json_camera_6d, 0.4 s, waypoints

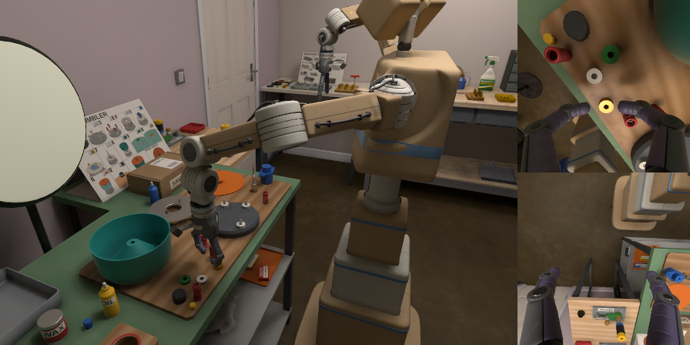R 285 -346 1445, 1 90 44, -39 41 -82, 126, tips 0 -74 146, 0 74 147. L -132 228 864, 2 89 45, -62 -34 70, 36, tips 0 27 130, 0 -26 130. Base. Camera 1495, -1 -90 -45
{"right": {"position": [0.285, -0.346, 1.445], "rotation": [0.919, 0.164, -0.360, -0.395, 0.414, -0.820], "gripper": 0.126, "thumb": [0.000, -0.074, 0.146], "index": [0.000, 0.074, 0.147]}, "left": {"position": [-0.132, 0.228, 0.864], "rotation": [-0.783, 0.293, -0.549, -0.621, -0.344, 0.704], "gripper": 0.036, "thumb": [0.000, 0.027, 0.130], "index": [0.000, -0.026, 0.130]}, "base": [0.000, 0.000, 0.000]}

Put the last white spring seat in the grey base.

{"right": {"position": [0.284, -0.346, 1.445], "rotation": [0.919, 0.163, -0.360, -0.395, 0.414, -0.820], "gripper": 0.126, "thumb": [0.000, -0.074, 0.146], "index": [0.000, 0.074, 0.147]}, "left": {"position": [-0.148, 0.263, 0.845], "rotation": [-0.772, 0.294, -0.563, -0.635, -0.343, 0.692], "gripper": 0.036, "thumb": [0.000, 0.027, 0.130], "index": [0.000, -0.026, 0.130]}, "base": [0.000, 0.000, 0.000]}
